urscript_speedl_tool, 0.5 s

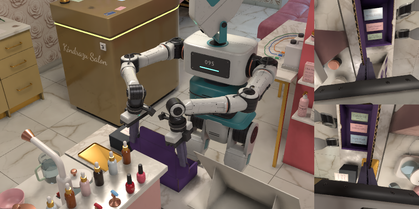R -146 1049 1376, -10 99 9, -65 0 -76, 2. L 66 1050 1209, 11 99 -8, 59 0 81, 2. Base. Camera 1233, -2 53 84, 100 4 0

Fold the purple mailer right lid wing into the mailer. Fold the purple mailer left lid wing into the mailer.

speedl(in_tool([0.006, -0.025, -0.001, 0.09, 0.00, 0.68]), a=5) # right
rq_move(255) # right
speedl(in_tool([0.007, 0.025, -0.001, -0.09, 0.00, -0.68]), a=5) # left
rq_move(255) # left
set_base([0.000, 0.000, 0.000])
